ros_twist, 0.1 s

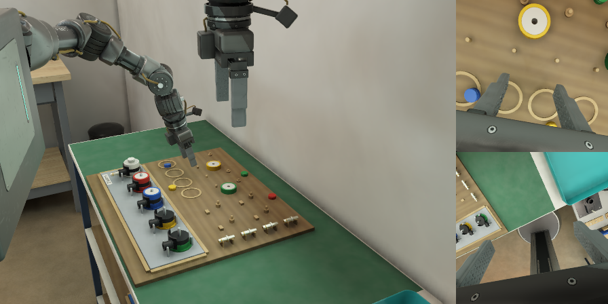R 456 -31 1309, 0 0 -100, 0 -100 0, 110. L 461 658 896, 26 6 -96, 25 -97 0, 62. Base. Camera 317 -689 1539, 18 89 -42, 98 -21 -1

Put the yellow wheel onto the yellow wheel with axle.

right_twist: {linear: {x: 0.000, y: 0.000, z: 0.000}, angular: {x: 0.00, y: 0.00, z: 0.00}}
right_gripper: {position: 0.110}
left_twist: {linear: {x: 0.195, y: 0.084, z: -0.030}, angular: {x: 0.11, y: -0.31, z: 0.00}}
left_gripper: {position: 0.062}
cmd_vel: {linear: {x: 0.000, y: 0.000}, angular: {z: 0.00}}
